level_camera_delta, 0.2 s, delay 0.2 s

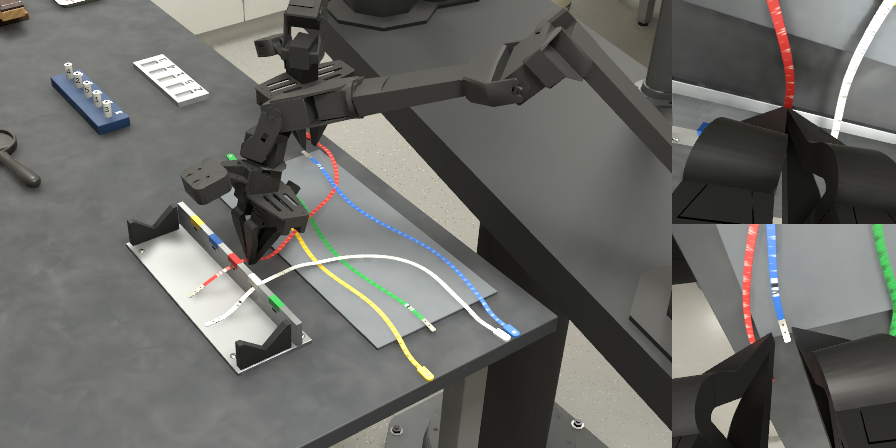R -36 826 1350, 0 100 1, -82 1 -57, 16. L -102 827 1063, -20 97 -13, 56 0 -83, 0. Camera 859, 0 59 81, 100 -1 0

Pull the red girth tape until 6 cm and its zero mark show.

R500500500500500500500 L492500492499500500524
